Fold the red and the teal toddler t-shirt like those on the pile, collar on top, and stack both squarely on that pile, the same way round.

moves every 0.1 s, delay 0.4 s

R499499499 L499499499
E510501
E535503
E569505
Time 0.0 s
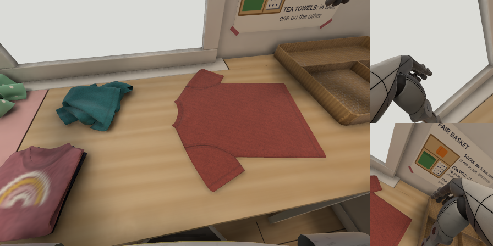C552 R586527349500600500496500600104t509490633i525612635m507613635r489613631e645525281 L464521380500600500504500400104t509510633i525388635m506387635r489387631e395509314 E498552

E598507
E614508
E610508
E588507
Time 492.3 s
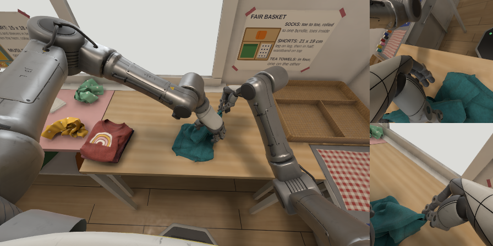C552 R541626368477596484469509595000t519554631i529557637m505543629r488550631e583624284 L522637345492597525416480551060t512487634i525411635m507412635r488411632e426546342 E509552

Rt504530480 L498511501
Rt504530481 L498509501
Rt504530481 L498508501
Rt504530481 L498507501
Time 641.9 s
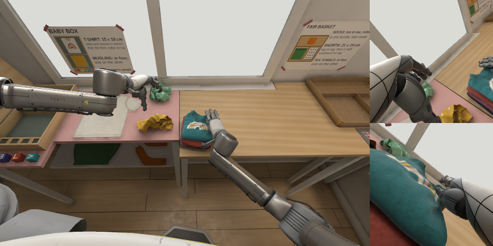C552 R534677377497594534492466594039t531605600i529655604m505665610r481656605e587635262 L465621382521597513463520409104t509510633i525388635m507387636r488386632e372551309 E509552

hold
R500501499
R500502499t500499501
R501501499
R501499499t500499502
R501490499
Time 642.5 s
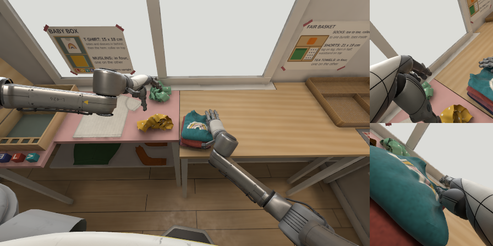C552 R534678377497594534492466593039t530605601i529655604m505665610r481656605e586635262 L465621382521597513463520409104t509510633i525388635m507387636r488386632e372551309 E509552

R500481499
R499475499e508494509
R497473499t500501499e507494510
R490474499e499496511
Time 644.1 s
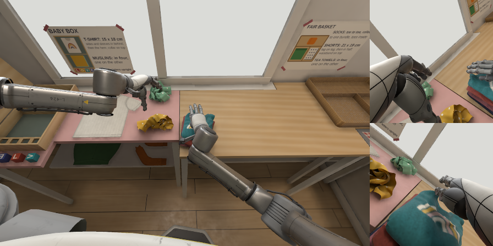C552 R512666375497594534492466594039t530605601i529655604m505665610r481656605e574635268 L465621382521597513463520409104t509510633i525388635m507387636r488386632e372551309 E509552

R501511499
R501509499
R501506498
R501504499
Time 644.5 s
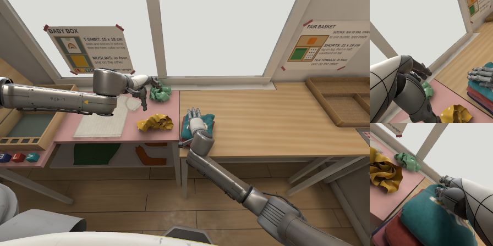C552 R510674375498594534492466594039t530605601i529655604m505665610r481656605e572636267 L465621382521597513463520409104t509510633i525388635m507387636r488386632e372551309 E509552

R501503499
hold
R501501499
Rt500499501
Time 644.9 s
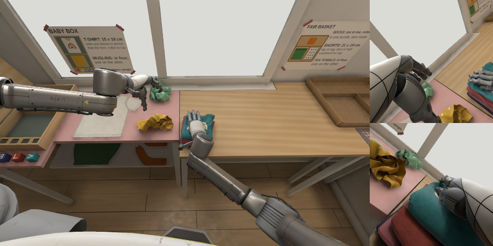C552 R511678375498594534492466594039t531605601i529655604m505665610r481656605e571637266 L465621382521597513463520409104t509510633i525388635m507387636r488386632e372551309 E509552

hold
hold
R501496499e502498504
R501491499t500498502e503497505
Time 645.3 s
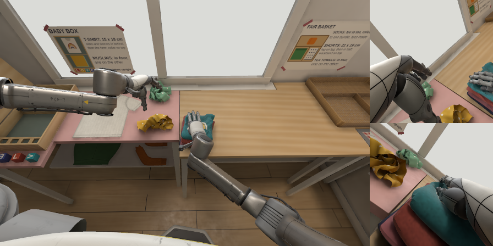C552 R511679375497594534492466594038t531605600i529655604m505665610r481656605e570637266 L465621382521597513463520409104t509510633i525388635m507387636r488386632e372551309 E509552

R500486499e503498505
R500482499e503498505
R501479499t500501500e503497505
R502476499e504496506
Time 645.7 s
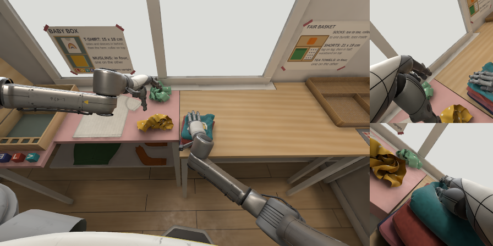C552 R511678375497594534492466594039t531605601i529655604m505665610r481656605e571636266 L465621382521597513463520409104t509510633i525388635m507387636r488386632e372551309 E509552

R506474499e507496506
R511473499e512495507
R518473499e521492509
R525475499e526491507
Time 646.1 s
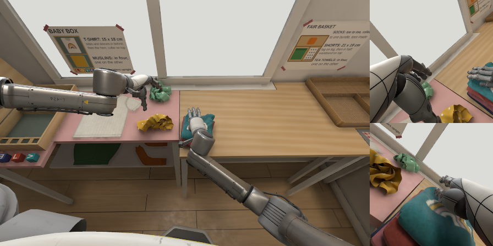C552 R511671375497594534492466594040t530604602i529655604m505665610r481656605e573636267 L465621382521597513463520409104t509510633i525388635m507387636r488386632e372551309 E509552

R530478499e526492503
R532483499e525493500
R535486499e526493498
R538488499e528492496
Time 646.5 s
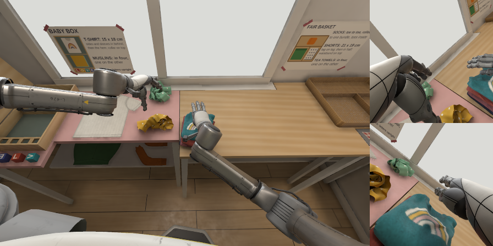C552 R517659375497594534492466594039t530605601i529655604m505665610r481656605e579634270 L465621382521597513463520409104t509510633i525388635m507387636r488386632e372551309 E509552

R540490499e530491495
R539493499e528491494
R533496499e522492494
R524498498e515494496
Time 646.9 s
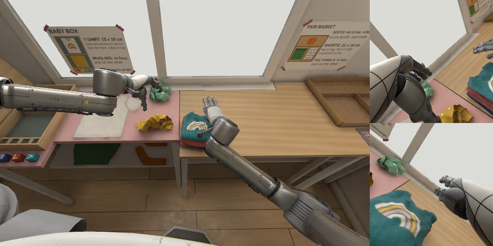C552 R531652375497594534492466594039t530605601i529655604m505665610r481656605e590631269 L465621382521597513463520409104t509510633i525388635m507387636r488386632e372551309 E509552

R513498499e508496498
R504499499e502499501
Re499500502
hold
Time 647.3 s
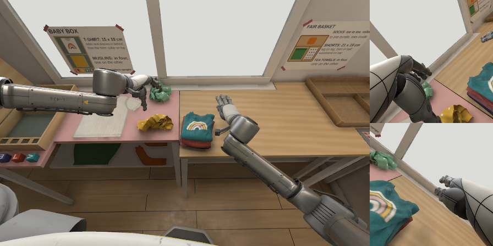C552 R546650375497594534492466594039t530605601i529655604m505665610r481656605e602627266 L465621382521597513463520409104t509510633i525388635m507387636r488386632e371551309 E509552

hold
Rt498491509i500495506m500498502
Rt491460529i499486515m501486512r501494506
Rt484423535i497470524m501473519r504483515
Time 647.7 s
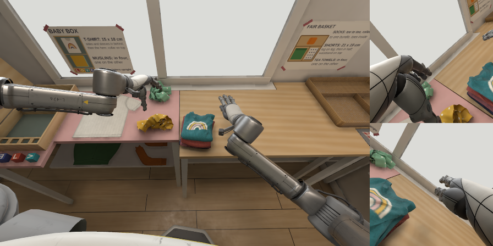C552 R548650375497594534492466594039t530605601i529655604m505665610r481656605e605626265 L465621382521597513463520409104t509510633i525388635m507387636r488386632e372551309 E509552

Rt482402522i497469522m501459520r506473520
Rm501464513r506472517
Ri499485507m501476506r503481510
Rt497482496r502484506
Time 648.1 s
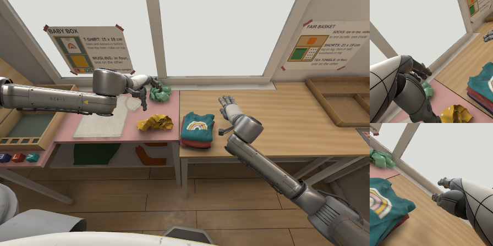C552 R548650375497594534492466594053t525582621i528646615m505656618r482653609e604626265 L465621382521597513463520409104t509510633i525388635m507387636r488386632e371551309 E509552

hold
Rt500498499i500497501m500497500r500492501
R503500500500498500500t501505500i500494501m500494500r500493500
R506500502500495500500t501509501i500491501m500491500r500491500
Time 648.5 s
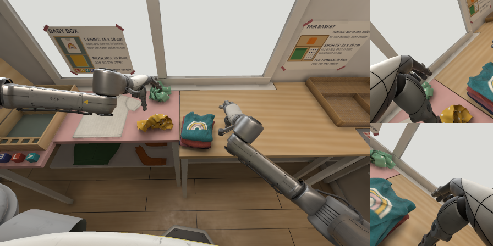C552 R548650375497594534492466594102t510497635i525616634m507615635r488622629e605626265 L465621382521597513463520409104t509510633i525388635m507387636r488386632e371551309 E509552

R510501504500492500500t502510500i500490500m500490500r500490500
R513502505500489500500t502510500i500491500m500490500r500489500
R515503505500487500500t502510500i500490500m500489500r500489500
R515503506500486501500t502510500i500490500m500489500r500489500
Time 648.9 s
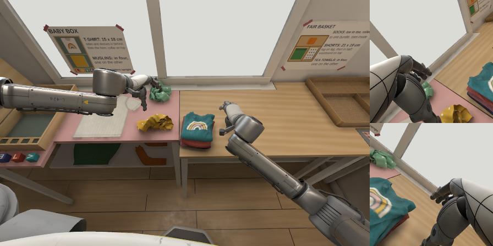C552 R548650376497594534490466593097t510495634i525608636m507609636r489610631e605626265 L465621382521597513463520409104t509510633i525388635m507387636r488386632e372551309 E509552

R514504506499485501500t502510500i500490500m500489500r500489500
R513504506499485500500t502510500i500490500m500489500r500489500
R513504505500486500500t502510500i500490500m500489500r500490500
R511504505500486501500i500495499m500494499r500495500
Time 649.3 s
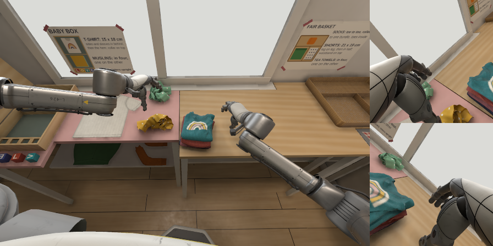C552 R553652378492594533474466590071t512508634i525595636m507595636r489596631e614620267 L465621382521597513463520409104t509510633i525388635m507387636r488386632e371551309 E509552

R509505504499485501500t500502500i500495499m500496499r500496500
R508506504499485500500t500498500i500499500m500499500
R506506504499486500500t500507499i499494500m500497500r500498500
R504506503499486501500t500501500i500499500m500499500
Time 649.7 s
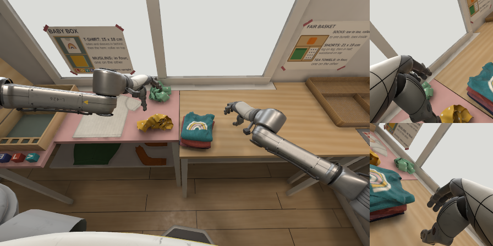C552 R558654381485594530454467583046t514520634i525582636m507581636r489582631e624608271 L465621382521597513463520409104t509510633i525388635m507387636r488386632e371551309 E509552

R502506502499485501500t500506499i500497499m500498499
R503507503500486500500t500498500i500501500m500501500e481432553
R506506504500487499500e471449548
R503508501499486499500m500501501e465467541
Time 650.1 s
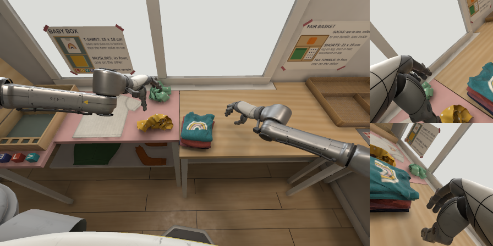C552 R560657383479595525437467571038t514524634i525578635m507578635r489580631e630590281 L465621382521597513463520409104t509510633i525388635m507387636r488386632e371551309 E509552

R502509501499485499500e463484534
R501510501499485499500e466500525
R500511501499485499500e469513518
R500512500499486499500e472522513
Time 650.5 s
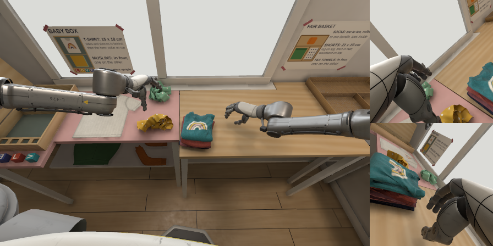C552 R561661385474594520424467556039t514524634i525578635m507579635r489580631e625566300 L465621382521597513463520409104t509510633i525388635m507387636r488386632e371551309 E509552

R500512500499486499500e474529507
R500511500500487499500e475534504
R498510499500491500500e478531501
R496509498500495500500e483526499
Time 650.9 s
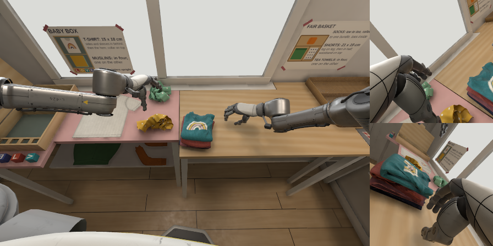C552 R562666386471595513413468537039t514523634i525578635m507579636r489580631e612564311 L465621382521597513463520409104t509510633i525388635m507387636r488386632e371551309 E509552

R493508498e487521500
R491506499e489517500
R492505499e490515498
R495503499e492513498
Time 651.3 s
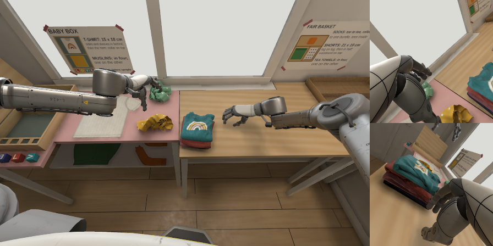C552 R561671386470595508408469522039t514523634i525578635m507579636r489580631e603575312 L465621382521597513463520409104t509510633i525388635m507387636r488386632e371551309 E509552

R498500499
hold
hold
hold
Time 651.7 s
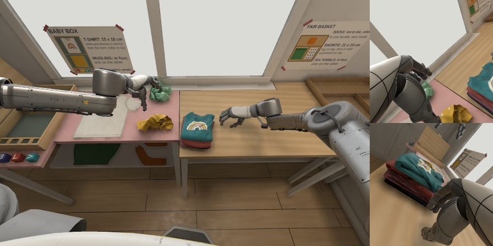C552 R557674386470595507407469521039t514523634i525578635m507579636r489580631e599581312 L465621382521597513463520409104t509510633i525388635m507387636r488386632e371551309 E509552

hold
R500499497
hold
R500498497
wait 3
R499499498
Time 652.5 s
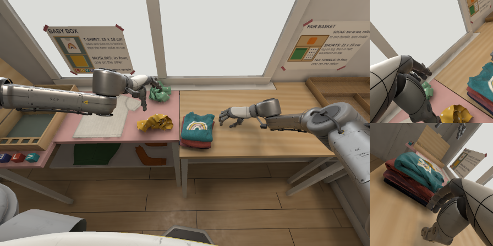C552 R557675386470595508407469522039t514523634i525578635m507579636r489580631e599582311 L465621382521597513463520409104t509510633i525388635m507387636r488386632e371551309 E509552

R497499498
R495499498e495509499
R494498499e495509498
R494499499
R492498499
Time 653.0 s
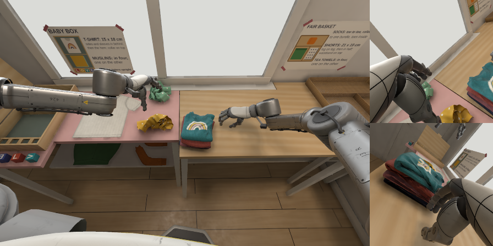C552 R557675386470595508407469522039t514523634i525578635m507579636r489580631e599582312 L465621382521597513463520409104t509510633i525388635m507387636r488386632e371551309 E509552

R492498499
R492498499
R492499499
R492499499
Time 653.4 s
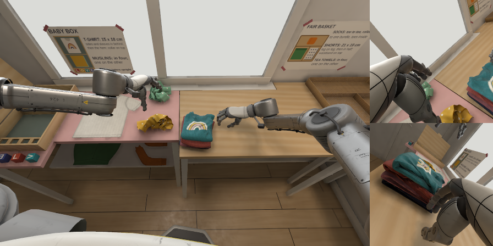C552 R554675387470595508407469522039t514523634i525578635m507579636r489580631e599583311 L465621382521597513463520409104t509510633i525388635m507387636r488386632e371551309 E509552

R493499499
R494499499
R495498498
R496498498
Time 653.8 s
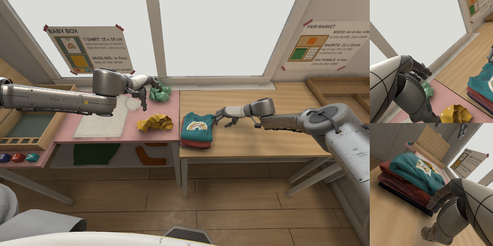C552 R550675387470595508407469522039t514523634i525578635m507579636r489580631e598583312 L465621382521597513463520409104t509510633i525388635m507387636r488386632e371551309 E509552

hold
hold
hold
R504498497
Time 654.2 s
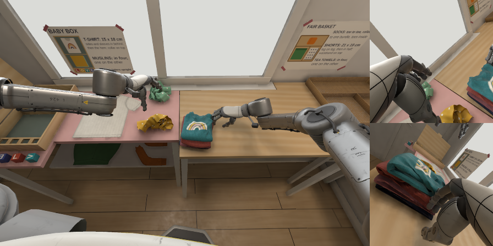C552 R547675387470595508407469522039t514523634i525578635m507579636r489580631e596583312 L465621382521597513463520409104t509510633i525388635m507387636r488386632e371551309 E509552

R507498496
R511497495
R515497494
R517496494
R518496494
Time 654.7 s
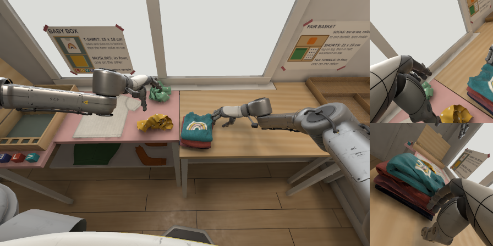C552 R548675387470595508407469522039t514523634i525578635m507579636r489580631e597583312 L465621382521597513463520409104t509510633i525388635m507387636r488386632e371551309 E509552

R517496494
R516497494
R512497495
R508497496
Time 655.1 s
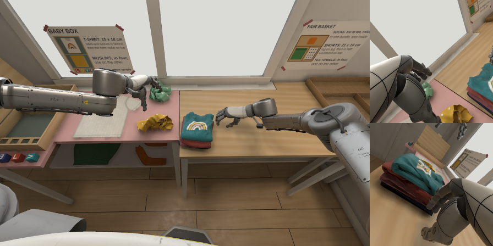C552 R554674386470595508407469522039t514523634i525578635m507579636r489580631e600582311 L465621382521597513463520409104t509510633i525388635m507387636r488386632e371551309 E509552

hold
R502499498
hold
hold
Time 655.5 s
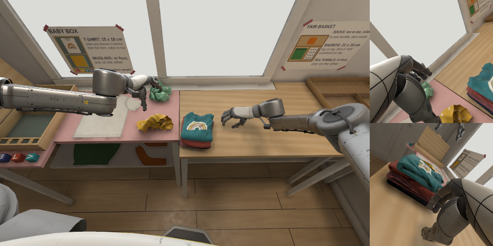C552 R560673384470595508407469522039t514523634i525578635m507579636r489580631e604581310 L465621382521597513463520409104t509510633i525388635m507387636r488386632e371551309 E509552

R502495497499503500500t500498500i500503500m500502499r500502500
R505491495499505500500t499494500i500506500m500506499r500505500
R509486492500508499500t499491500i500509500m500509500r500509500
R511483490500511499500t498489500i500510500m500510500r500510500
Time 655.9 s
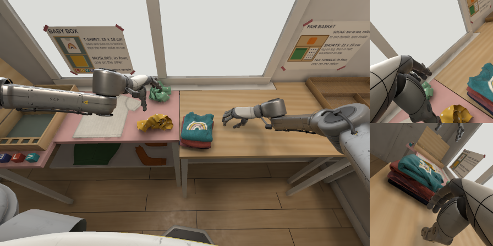C552 R561673384470595508407469522039t514523634i525578635m507579636r489580631e605581309 L465621382521597513463520409104t509510633i525388635m507387636r488386632e371551309 E509552

R512480489500513499500t498489500i500511500m500511500r500511500
R513479489500513499500t498489500i500511500m500511500r500511500
R513478489499513500500t498489500i500511500m500511500r500511500
R512478489499514500500t498489500i500511500m500511500r500511500
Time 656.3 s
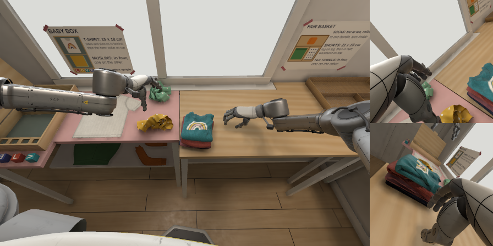C552 R563670383472595509409470529050t513518634i525584635m507584635r489585631e612575307 L465621381521597513463520409104t509510633i525388635m507387636r488386632e371551308 E509552

R512479490500514499500t498489500i500511500m500511500r500511500
R512479490500513499500t498490499i500509500m500511500r500510500
R512479490499513499500t499493499r500507500
R511480490499514499500i500503499
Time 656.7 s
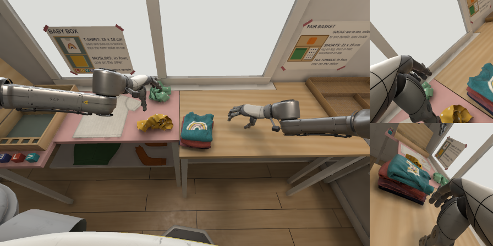C552 R569661379475596514416472547078t511504634i525598635m507598635r489599632e626565299 L465621382521597513463520409104t509510633i525388635m507387636r488386632e371551309 E509552

R511480490499514500500
R511480490499513500500
R510479491499513499500
R510479491499514499500
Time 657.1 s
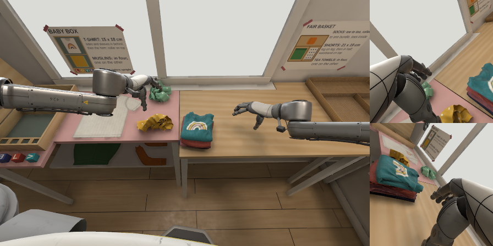C552 R574652376481597517427474564104t509491633i525611635m507612635r489612632e637561288 L465621382521597513463520409104t509510633i525388635m507387636r488386632e371551309 E509552

R510480491500514499500
R510480491500514499500
R510480491499513500500
R509480492499513500500
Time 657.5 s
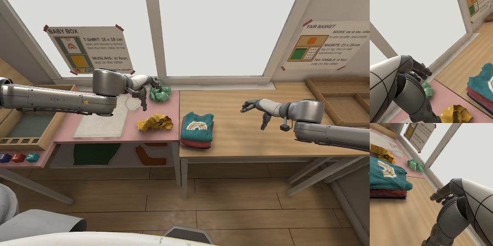C552 R580643372485597519442476578104t509490633i524608636m507613635r489613632e644562277 L465621382521597513463520409104t509510633i525388635m507387636r488386632e371551309 E509552

R509481493499513499500 L500499499
R507483493499512499500
R505486494500509499500
R504490496500506500500
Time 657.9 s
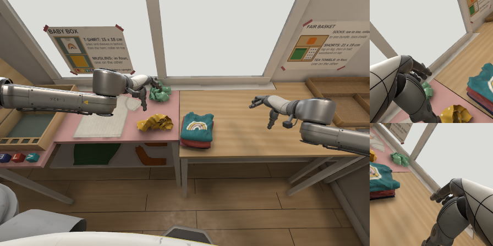C552 R584635369490597520460477589104t509490633i524608636m507613635r489613632e648562268 L465621382521597513463520409104t509510633i525388635m507387636r488386632e371551309 E509552

R502495497
hold
hold
hold
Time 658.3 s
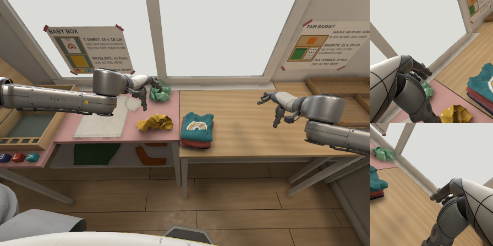C552 R588627366495598521476478595104t509490633i524608636m507613635r489613632e650561264 L465621382521597513463520409104t509510633i525388635m507387636r488386632e371551309 E509552

hold
R499500500
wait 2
R499499499
hold
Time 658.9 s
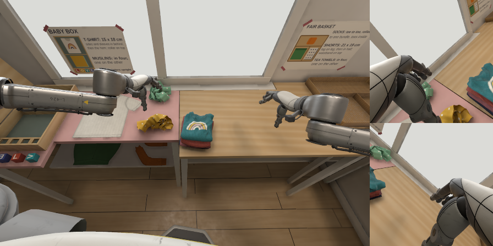C552 R589626366495598521478479595104t509490633i524608636m507613635r489613632e651560264 L465621382521597513463520409104t509510633i525388635m507387636r488386632e371551309 E509552

hold
hold
hold
hold
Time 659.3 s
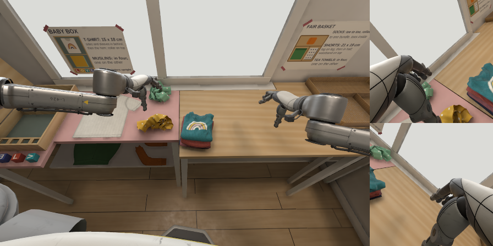C552 R589627366495598521478479595104t509490633i524608636m507613635r489613632e650560264 L465621382521597513463520409104t509510633i525388635m507387636r488386632e371551309 E509552

hold
hold
hold
hold
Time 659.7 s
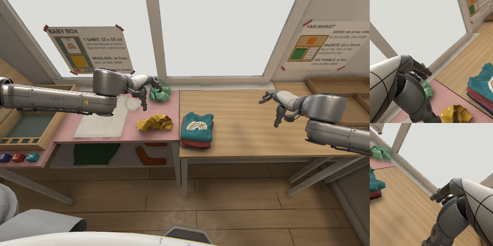C552 R588627366495598521478479595104t509490633i524608636m507613635r489613632e650560264 L465621382521597513463520409104t509510633i525388635m507387636r488386632e371551309 E509552

hold
hold
hold
hold
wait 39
done
